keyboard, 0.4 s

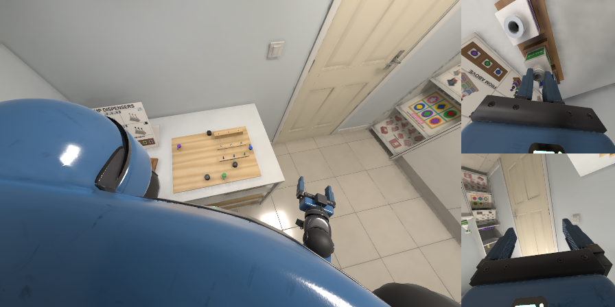R 331 593 184, 35 34 87, -93 0 37, 94. L -612 775 411, -14 99 9, -55 0 -83, 22. Base. Camera 908, 0 88 48, 100 0 0

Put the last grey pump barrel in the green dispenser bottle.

L> z16
